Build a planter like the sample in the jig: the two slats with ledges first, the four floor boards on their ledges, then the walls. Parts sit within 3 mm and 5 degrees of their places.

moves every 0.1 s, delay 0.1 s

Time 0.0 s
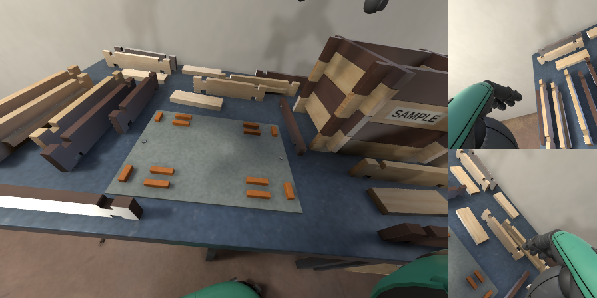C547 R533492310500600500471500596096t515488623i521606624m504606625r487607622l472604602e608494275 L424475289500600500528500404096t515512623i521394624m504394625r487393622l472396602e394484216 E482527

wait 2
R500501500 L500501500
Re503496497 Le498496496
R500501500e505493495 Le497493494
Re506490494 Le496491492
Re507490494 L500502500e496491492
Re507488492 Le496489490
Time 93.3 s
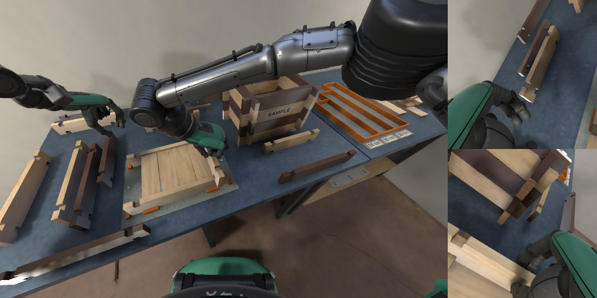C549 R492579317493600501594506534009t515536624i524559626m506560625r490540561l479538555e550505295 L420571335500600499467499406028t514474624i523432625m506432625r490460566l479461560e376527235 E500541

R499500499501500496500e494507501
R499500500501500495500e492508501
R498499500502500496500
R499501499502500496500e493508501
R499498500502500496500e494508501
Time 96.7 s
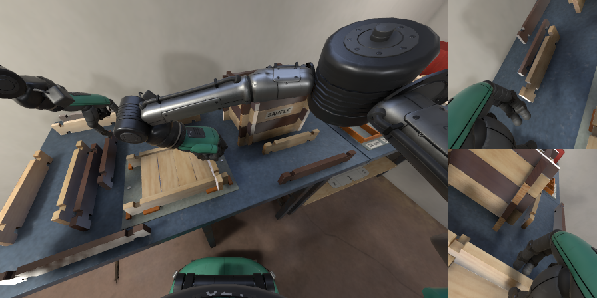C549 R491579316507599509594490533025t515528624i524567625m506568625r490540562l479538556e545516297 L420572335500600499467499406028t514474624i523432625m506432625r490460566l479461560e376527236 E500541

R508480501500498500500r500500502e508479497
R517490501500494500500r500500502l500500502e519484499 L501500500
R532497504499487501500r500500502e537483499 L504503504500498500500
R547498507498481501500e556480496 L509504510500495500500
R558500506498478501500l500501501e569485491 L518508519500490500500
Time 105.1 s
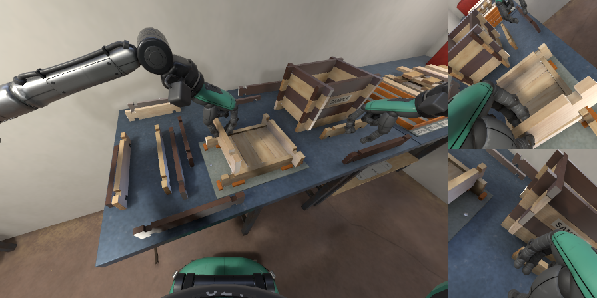C549 R602571331498600500466500594028t514526624i524569625m506568625r490540566l478539559e633530227 L502564322500600500406500467009t515466624i523442625m506442625r491460562l480462555e404531283 E500541

hold
hold
hold
R507503500 L499510500
R519508502 L500522500501500499500
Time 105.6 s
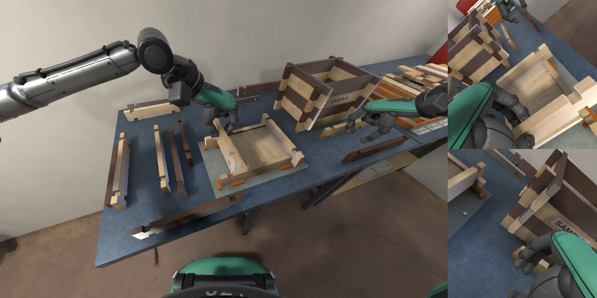C549 R602571331498600500466500594028t514526624i524569625m506568625r490540566l478539559e632530227 L502564322500600500406500467009t515466624i523442625m506442625r491460562l480462555e403532283 E500541

R536511504501501499500 L499527500501500498500
R549510506 L499524501
R556510507501500499500 L499515500
R554509507501500499500
R541509505
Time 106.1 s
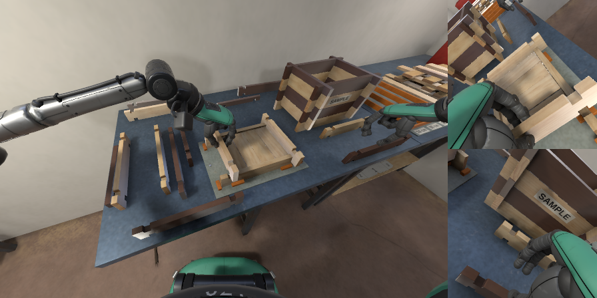C549 R622576333499600501467499594028t514526624i524569625m506568625r490540566l478539559e632530227 L501575323502600500406502467009t515466624i523442625m506442625r491460562l480462555e401536281 E500541

R526509502501501499500
R512506501
hold
R500499500500500499500
hold
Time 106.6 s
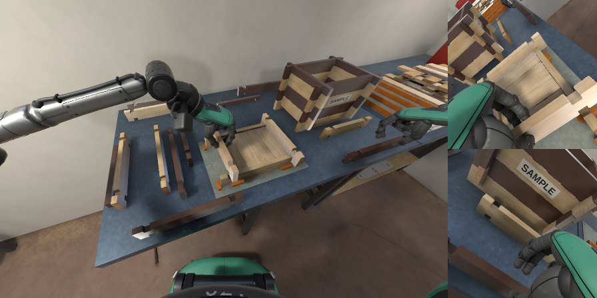C549 R635580335500600502467498595028t514526624i524569625m506568625r490540566l478539559e632529229 L501575323502600501406502467009t515466624i523442625m506442625r491460562l480462555e401536281 E500541

hold
hold
hold
R501511500t501504500i500496500m500496500 L500503500500501500500
R502521501 L501507500500502500500
R502522501t500504500i500496500m500495500 L501511500
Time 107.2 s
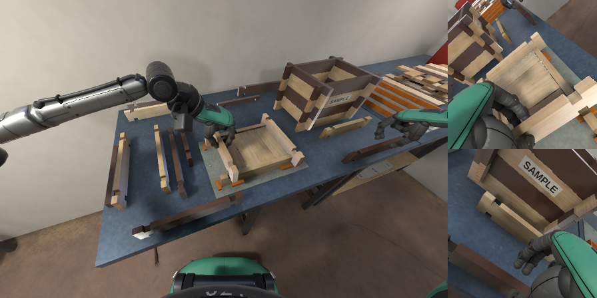C549 R635583335501600502467499595024t515528624i524567625m506566625r490540566l478539559e632529230 L501576323502600501405502468009t515466624i523442625m506442625r491460562l480462555e401536281 E500541

R501515500t500504500i500496500m500495500 L500512501
R500509499i500496500m500495500 L499512500
R499504500t500503500i500496500m500495500 L500510500
Rt500503500i500496500m500495500 L500509499
R500500500t500501500i500496500m500501500 L500507500
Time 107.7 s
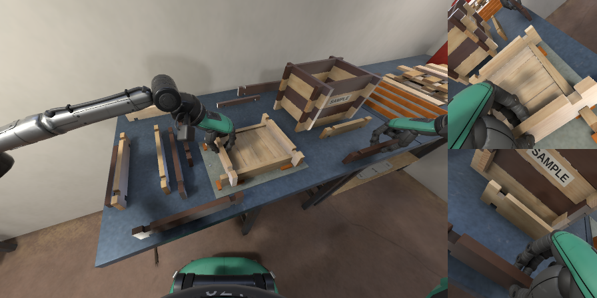C549 R635589335501600502467499595013t515532624i524561625m506559625r490540566l478539559e632529231 L502582323502600500405502469009t515466624i523442625m506442625r491460562l480462555e402539280 E500541

Rm500499500 L500504500
Rt501509498i499498499m500495498r500500499l501500499
Rt502517494i498494497m499491496r500500497l501500497
Rt502523491i498491496m499489495
Rr500500497l501500497
Rt502521492i498490496m499488494r500500497l501501498
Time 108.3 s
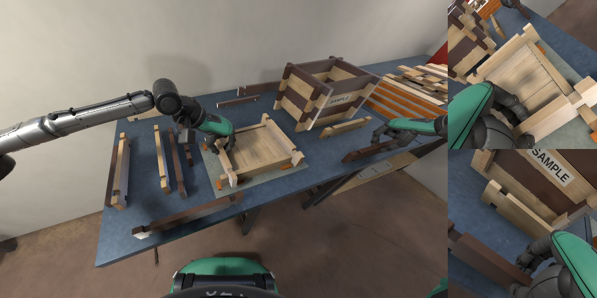C549 R635589335501600502468499595009t515535624i523559625m506558625r490540563l479539557e632529231 L502583323502600501405502469009t515466624i523442625m506442625r491460562l480462555e401540280 E500541

Rl501501498
Rr500500497l500500498
hold
Rm500489495r500501497l500500498
hold
hold
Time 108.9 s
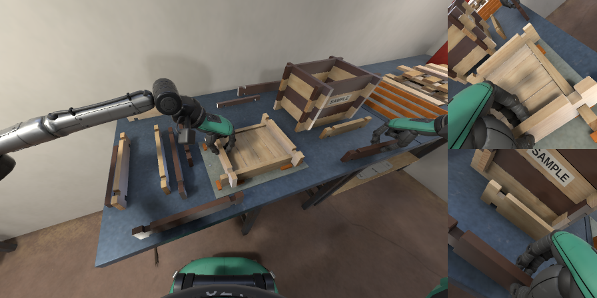C549 R635589335501600502468499595009t515535624i523559625m506558625r490540558l479540553e632529231 L502583323502600501405502469009t515466624i523442625m506442625r491460562l480462555e401540280 E500541

Rt501521492l501498501
hold
Rl501499502
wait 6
R500493501 Lt501490497i499505498m500505498
R499485500 L500500500t500499500i500501500m500501500
R493478499 Lt500501500i500499500m500499500
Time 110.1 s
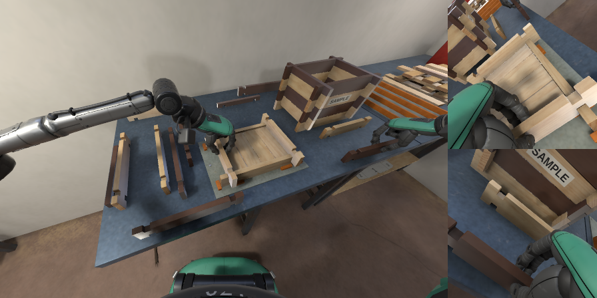C549 R635588335501600502468499595009t515535624i523559625m506558625r490541558l479538554e632529231 L502583323502600501405502469009t515466624i523442625m506442625r491460562l480462555e401540280 E500541

R484474496 Lt500501500i500498500m500498500
R470472494 L500499500t500501500i500498500m500498500
R456471492501500500500 L500497500t500502500i500497500m500497500
R445471491 L500492500t500507500i500493500m500492500r500500502l500500501
R439472492500499501500 L499486499i500493500l500500502
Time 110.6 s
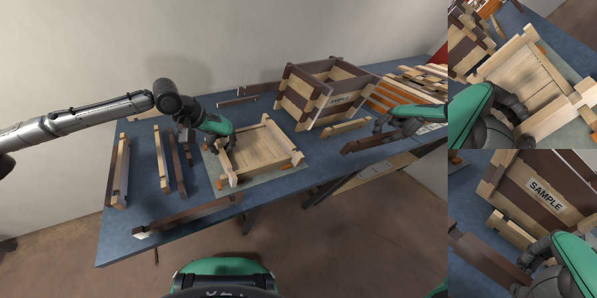C549 R623575333501600502467498595009t515535624i523559625m506558625r490541558l479538554e632530226 L502583323502600500405502469015t515469624i523439625m506439625r491460562l480462555e401540280 E500541

R437478495500499501500 L499478499t500504500l499499504e498488501
R437484498500499500500 L499474500r499500502
R438491500500499500500 L495483498l500499503
R438497503 L489495495m501499500r500500502
R437500506501499501500 L477502490r500500501
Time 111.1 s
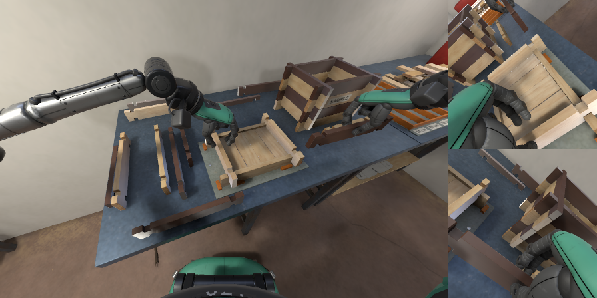C549 R590565330501600503466497594009t515535624i523559625m506558625r490541558l479538554e632528230 L501573322501600501405502469028t515475624i523432625m506432625r490460565l478461559e401535280 E500541

R437499509 L467503485500499500500
R438499512501499500500 L457505481500499501500
R440499515501499500500 L453507479
R441500518501499500500 L455510480499499501500
R442499521 L462512483
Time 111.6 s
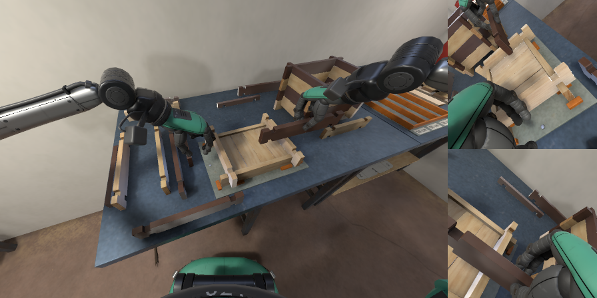C549 R554565336500600504464497593009t515535624i523559625m506558625r490541558l479538554e624518257 L480576313501600501405501467028t515475624i523432625m507431625r490460566l479461560e384535260 E500541

R443500524501499501500 L473513488
R445500526 L483513493500500501500
R451502525501499500500e457466537 L493508497e497499493
R460505522e461468528 L498503499e499498498
R476504517502500500500e475487517 Le500499500
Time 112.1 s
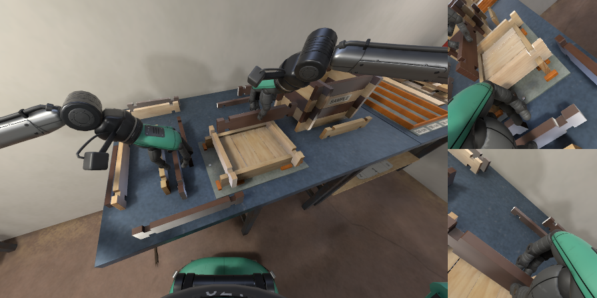C549 R526566347500600503462497592009t515535624i523559625m506558625r490541558l479538554e608511277 L470581309500600501406500467028t515475624i523432625m507431625r490460566l479461560e380534251 E500541

R487507509
R497504504
hold
L500499500
hold
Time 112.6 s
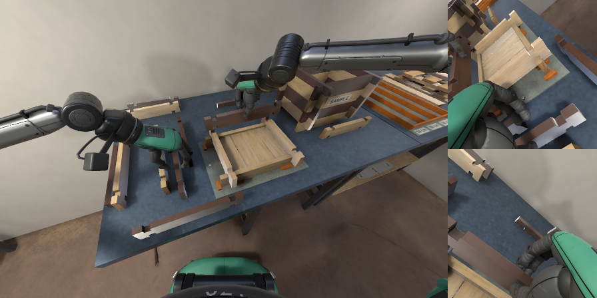C549 R518568352500600505462495592009t515535624i523559625m506558625r490541558l479538554e600508283 L470582309500600501406500467028t515475624i523432625m507431625r490460566l479461560e380533251 E500541

Rl500499500 L500501500t500498500i500502500m500502500
R499501498499500500500 L500508500t500496500i500504500m500504500
R497502496498499500500 L500516500499500501500i500504500m500504500
R497503496 L500517500t500496500i500504500m500504500
R498504497499500500500 L500513499t500497500i500504500m500504500
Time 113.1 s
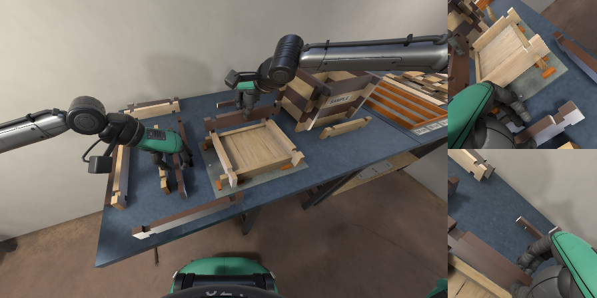C549 R518569351499600504461496592009t515535624i523559625m506558625r490541558l479537554e600508283 L469585309499600500406499467022t515472624i523436625m507435625r490460566l479461560e380534251 E500541

R499508498 L500508499t500497500i500504500m500504500
R500511499 L500504499t500497500i500505500m500505500
R500511499 Lt500497500i500505500m500505500
R500510500 L500500500t500497500m500504500
R500509500 Lt501493498i499503499m499502499r500500499l500500499
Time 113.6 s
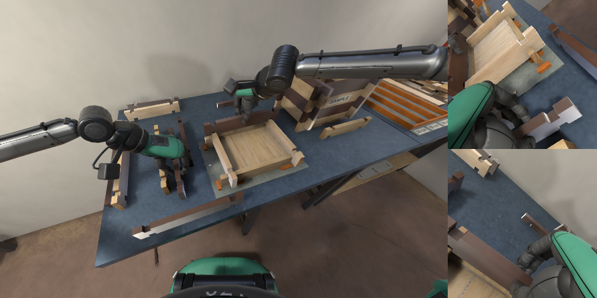C549 R517573350499600503461497592009t515535624i523559625m506558625r490541558l479537554e600510284 L470589309499600500406499467012t515468624i524441626m507441625r490460566l479461560e380536251 E500541

R501507500 Lt502483494i499506497m499505496r500500497l500500497
R500504500 Lt503476491i498510496m499509495l501500497
Lt502479492i498510496r500500497
Lt502479492i498512495m499511495r500500497l501499498
Ll501500498
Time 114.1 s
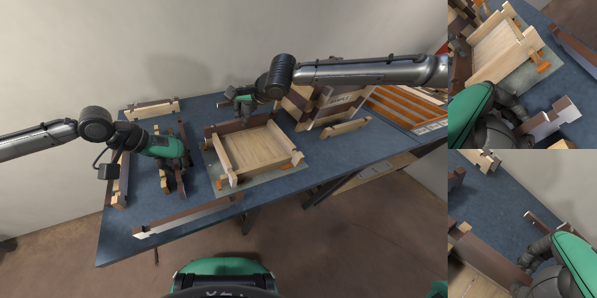C549 R517576351499600503461497592009t515535624i523559625m506558625r490541558l479537554e600511284 L469589309499600500406499467009t515465624i523442625m506441625r490460563l479461557e380536251 E500541

Lr500500497l500500498
Li498511496l500500498
Lr500499497l500500498
hold
L500499500m500510496r500499498l500499498
hold
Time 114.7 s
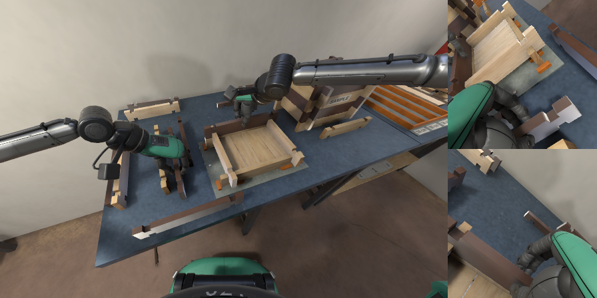C549 R517576351499600503461497592009t515535624i523558625m506558625r490541558l479537554e600511284 L469589309499600500406499467009t515466624i523442625m505442625r490459558l479460553e380536251 E500541

hold
Lm500510495r499499499l500499499
Ll501501502
hold
hold
Ll501502501
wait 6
R500500500t501511497i499495499m500494498
R500499500t500499500i500499500m500499500
Ri500501500m500501500
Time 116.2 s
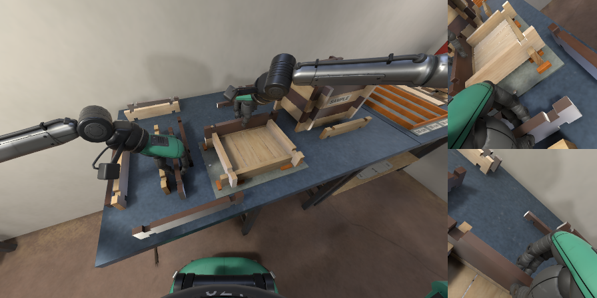C549 R517576351499600503461497592010t515534624i522559625m506558626r490541558l479537554e600511284 L469589309499600500406499467009t515466624i523442625m506442625r490458557l479462553e380536251 E500541

Rt500499500i500502500m500502500
Rt500499500i500502500m500502500
R500497499t500498500i500503500m500503500
R500492500t500493500i500507500m500508500r500500502l500500501
R500485500i501506500r500500504l500501503e500492498 L500498500
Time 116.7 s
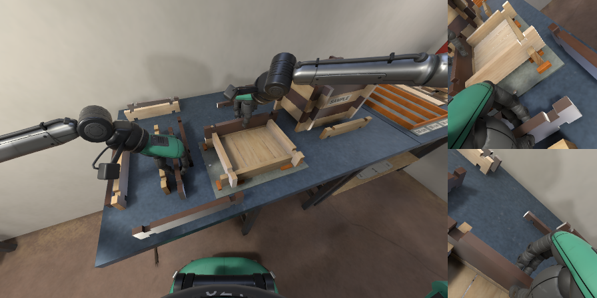C549 R517576350499600503461497592016t515531624i523562625m506562626r490541558l479537554e600511284 L469589309499600500406499467009t515466624i523442625m506442625r490458557l479462553e380536251 E500541

R500478500r500499503l500500503e501489497 L500493500
R501474499500499500500e501490495 L500485500
R506480499500497500500i500501500r500500502l501500501e506494493 L501474499
R514492497499494500500r500500502l501501501e513501490 L502466499e499492502
R527498494499487500500e525507481 L509462502500498500500
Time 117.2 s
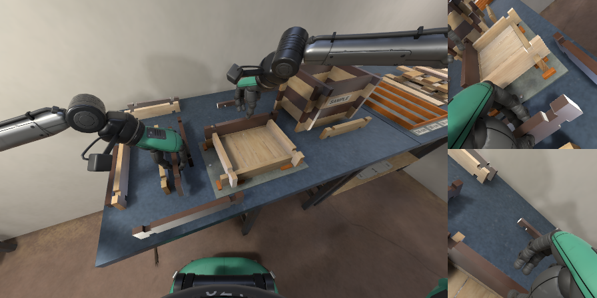C549 R519565350500600503459497591028t515525624i523568625m506568626r491540562l479538557e601507282 L470581309499600500406499467009t515466624i523442625m506442625r490458557l479462553e380534251 E500541

R539498491499481501500r500500502l500501501 L520463503501496500500
R550501487499477501500r500500502 L537470503501491500500
R555501486499474501500l500501501 L551473506502485500500
R557503487499473500500r499500502 L561476507502479501500
R558504488499473500500l500500501 L564479508502474501500e550486559
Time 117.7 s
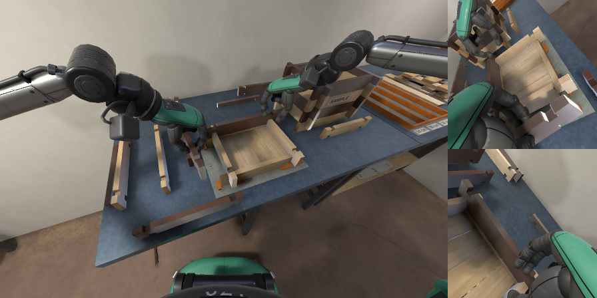C549 R543565345498600502428497569028t515525624i523568625m506568626r491540565l479539559e617515268 L487564311499600502413499451009t515466624i523442625m506442625r490458557l479462553e387531265 E500541

R558505487499472500500r500500501 L565487508502468500500e563482557
R558504486499472500500 L566495507503464500500e575482552
R557505486499472500500 L565501507503460501500e589485545
R557504487499473500500 L563504508502456501500e597484532
R552505488498475500500 L559508508502455501500e598490518
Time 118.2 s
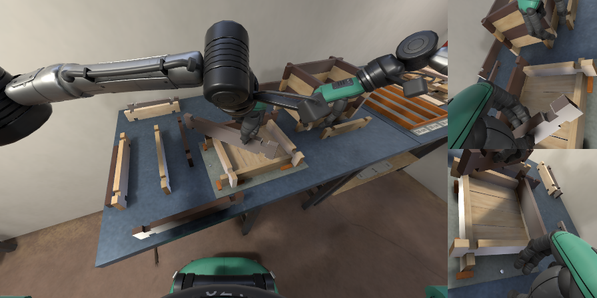C549 R577568337498600501402498521028t515525624i523568625m506568626r490540566l479539560e626522255 L525561315495600502467500406009t515466624i523442625m506442625r490458557l479462553e433521297 E500541

R545504490499478500500 L554509507502456502500e596481502
R532505492499484499500 L544512505501460502500e582478491
R520503495499490499500 L534510504501467501500e567485485
R509503497 L521511502501478500500e543502489
L510509502501488500500e524505493
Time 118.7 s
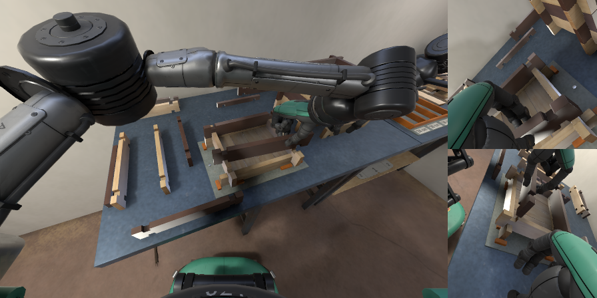C549 R592570334498600501400498497028t515525624i523568625m506568626r490540566l479539560e625523256 L545566318492600499528502404009t515466624i523442625m506442625r490458557l479462553e468515295 E500541

R499500500 L503507501e509506498
Le503500499
hold
hold
hold
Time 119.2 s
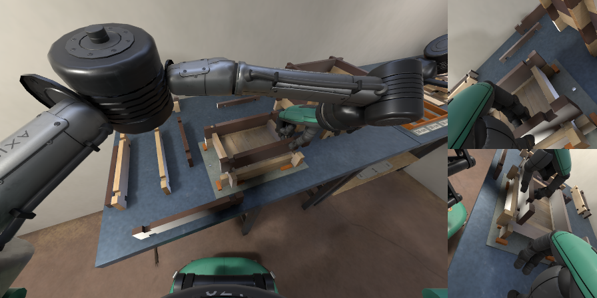C549 R592571334498600500400498497028t515525624i523568625m506568626r490540566l479539560e625523257 L547568318492600499534502406009t515466624i523442625m506442625r490458557l479462553e474516293 E500541

hold
L500501500500499502500
L500502499499499504500
L500503499
L500504499
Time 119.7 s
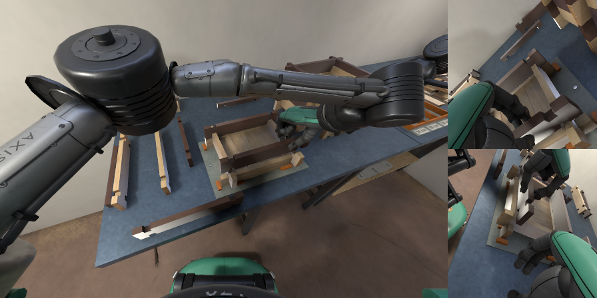C549 R592571334499600500400499497028t515525624i523568625m506568626r490540566l479539560e625523257 L547569318489599499535503406009t515466624i523442625m506442625r490458557l479462553e475517292 E500541

L500508499500500501500
L500511499
L500512500
L500510500
L500509500
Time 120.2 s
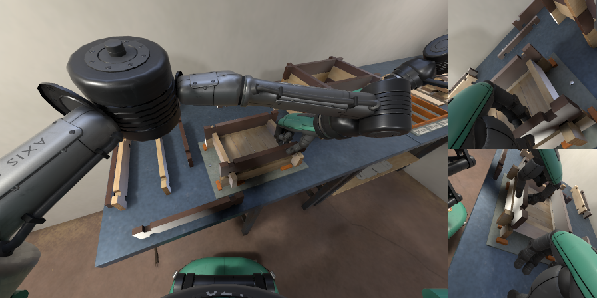C549 R592571334498600500400498497028t515525624i523568625m506568626r490540566l479539560e625523257 L547574318488599498535503406009t515466624i523442625m506442625r490458557l479462553e476519292 E500541

L499507500
L499504500
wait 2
Lt501489497i499506498m500505498
L500499500t500501500i500501500m500501500
Li500499500m500499500
Lt500501500i500498500m500498500
Lt500501500i500497500m500498500
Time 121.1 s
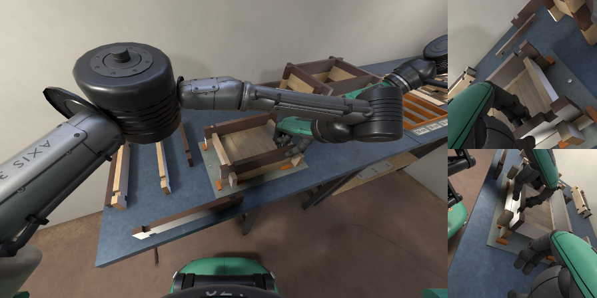C549 R592571334498600500400499497028t515525624i523568625m506568626r490540566l479539560e625523257 L547576318488599498535503406012t515468624i524441625m507441625r490458557l479462553e476520292 E500541

L500498499t500502500i500497500m500497500
L500492500t500507500i500492500m500492500r500502502l500500502
L500486500t500506500r500501506
L499478500l500499504
L499474500r500500503
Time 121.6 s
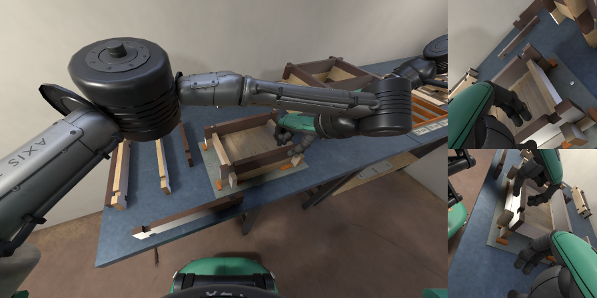C549 R592571334498600500400498497028t515525624i523568625m506568626r490540566l479539560e625523257 L547572318488599498535503406026t515474624i524433625m507433625r490460561l478462555e476519292 E500541

L494482503r500500502l501500502
L487493508r500500502l501500502
L475499517501500499500e475494508
L463500524501501499500r500500502
L454500529501501499500
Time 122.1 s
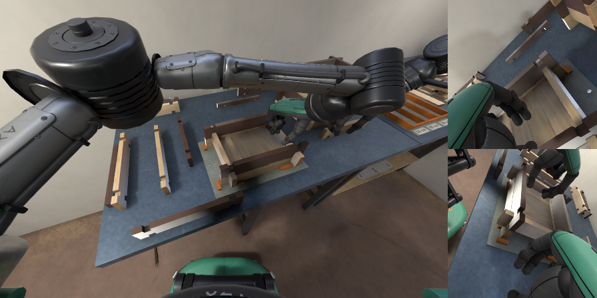C549 R592571334498600500400498497028t515525624i523568625m506568626r490540566l479539560e625523257 L539566323488599499535504406028t515475624i524432625m507432625r490459564l479461559e470515294 E500541

L450500532502501499500
L448500533r500500501
R499499500 L448500534501501500500e451497500
R492498500500499500500 L448500533502501500500e454498497
R482497501500497500500 L449500533502501499500e455500494
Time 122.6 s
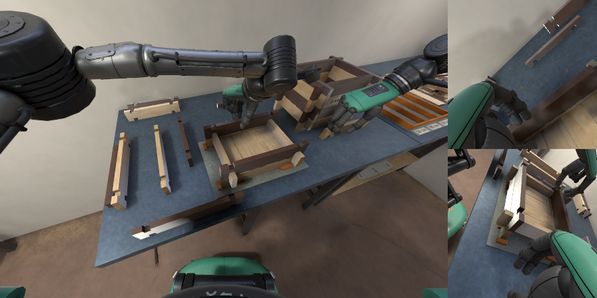C549 R591570334498600500400498497028t515525624i523568625m506568626r490540566l479539560e625523257 L513566341490599502533505406028t515475624i524432625m507432625r490459566l479461559e444514297 E500541

R466495503500496500500 L448500533502501499500e458501492
R451496505500495500500 L448500534502501499500e460503490
R440496506500494500500 L448504534e464505489
R436496506501493500500 L448507534502501499500e468507489
R434496505501493500500e480494528 L449510533e470509488
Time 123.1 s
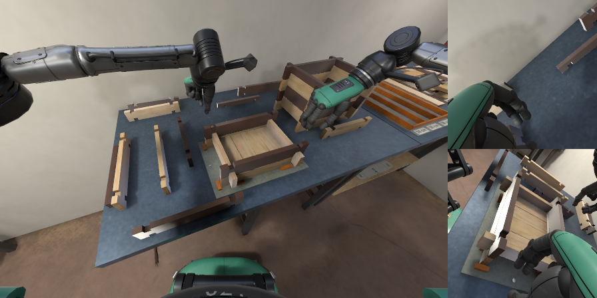C549 R568568336499600500401499487028t515525624i523568625m506568626r490540566l479539560e621522264 L485568359492600505531507405028t515475624i524432625m507432625r490459566l479461559e422516293 E500541

R434496505500494500500e476493530 L449510533502501499500e475508489
R435495506500495500500e472493531 L449509533502501499500e478507489
R435496506500495500500e468495531 L448510533502501499500e481509490
R434495506501495501500e465495530 L448510534503501499500e486508492
R434496506501495501500e461495528 L448510533
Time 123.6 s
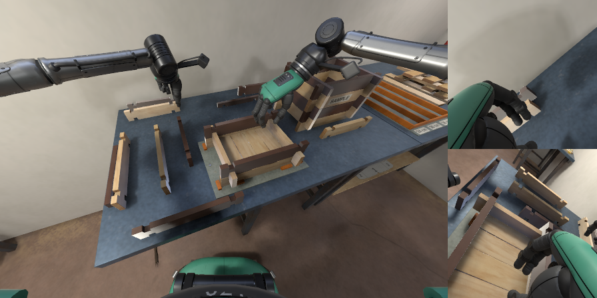C549 R533566339499600500403499476028t515525624i523568625m506568626r490540566l479539560e607518280 L458573377494599508529509405028t515475624i524432625m507432625r490459566l479461559e409520287 E500541

R435497506501496501500e457496527 L449510533502501499500
R435498506501496500500e453499525 L450510533502501499500
R435499506501496500500e449500522 L453510531503501499500
R435500506501497500500e446501518 L459510527
R435500506501498501500e441501515 L471509520
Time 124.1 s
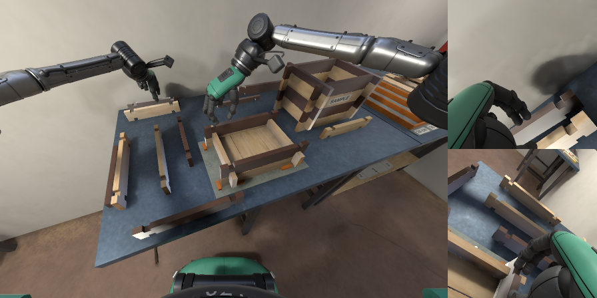C549 R497565342499600500405499469028t515525624i523568625m506568626r490540566l479539560e582517294 L431579394495599511528512405028t515475624i524432625m507432625r490459566l479461559e407525286 E500541

R436504506501498501500e438506510 L483509512501500500500
R444515505501498501500e442512505 L493504506
R455527504 L499501501501500500500
R472534503501499500500
R487533502e483524499
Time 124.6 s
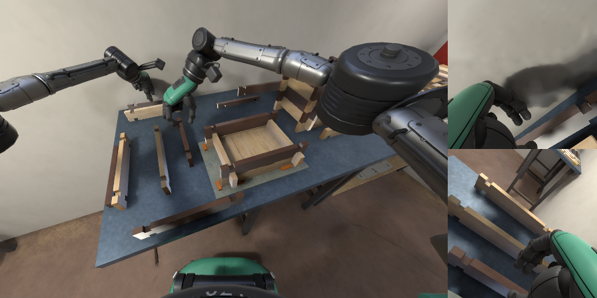C549 R468573344499600499406498465028t515525624i523568625m506568626r490540566l479539560e552522298 L424582399496599512528513405028t515475624i524432625m507432625r490459566l479461559e410527287 E500541

R496521501
hold
hold
R501499500
hold
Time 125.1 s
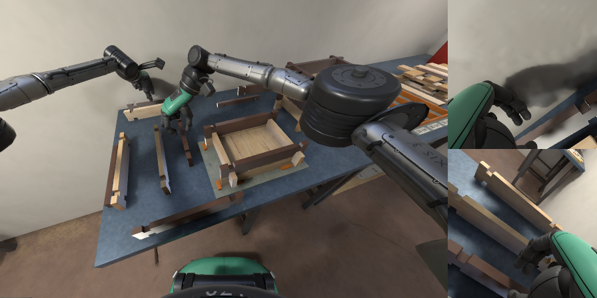C549 R466580344499600500406499465028t515525624i523568625m506568626r490540566l479539560e547528298 L424581399496599513528513405028t515475624i524432625m507432625r490459566l479461559e409527287 E500541

hold
hold
R501500500
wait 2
L500500500
hold
R500505500500501500500t500505500i500496500m500494499
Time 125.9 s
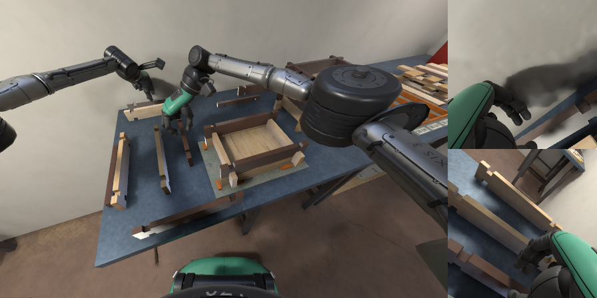C549 R466581344499600500406499465028t515525624i523568625m506568626r490540566l479539560e547528298 L424582399496599513528513405028t515475624i524432625m507432625r490459566l479461559e409527287 E500541

R501514499500502501500
R501519499i500496500m500494499
R501517500t500504500i500496500m500495500
R500512500i500496500e499511499
R500507499t500504500i500496500m500496500e500508499
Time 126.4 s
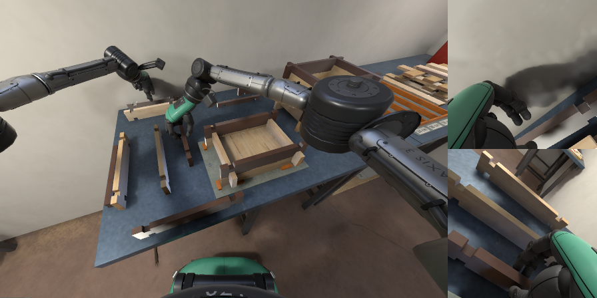C550 R466588344498600500406498467016t515531624i523563625m506560625r490540566l479539560e548531298 L424582399496599513528513405028t515475624i524432625m507432625r490459566l479461559e409527287 E500541

Rt500504500i500496500m500496500
Rt500499500i500496500m501500500
Rt500504499i500499500m500498499
Rt501513496i499496498m500494497r500500498l500501498
Rt502522493i499493497m499491496r500500497l501500497
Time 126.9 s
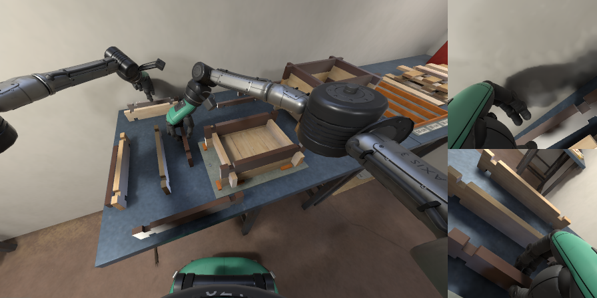C549 R466589344498600500406498467012t515532624i523559625m506559625r490540566l479539560e548534298 L424582399496599513528513405028t515475624i524432625m507432625r490459566l479461559e409527287 E500541

R500500500t503523491i499491496m499489495l501500497
Ri498490497m499488495r500500497l501500497
Rt502521492l501499497
Ri498490496
hold
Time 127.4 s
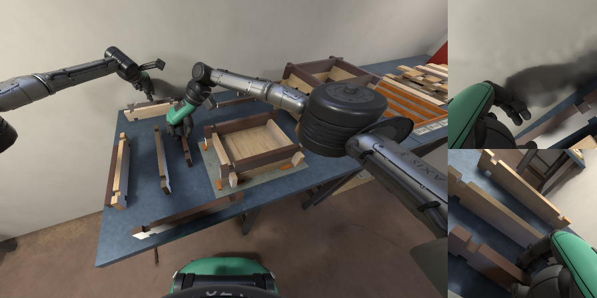C549 R466589344498600500406498467009t515535624i523559625m506558625r491540562l480539555e548534298 L424582399496599513528513405028t515475624i524432625m507432625r490459566l479461559e409527287 E500541

hold
hold
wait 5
R500493500
R500485500
R500472500
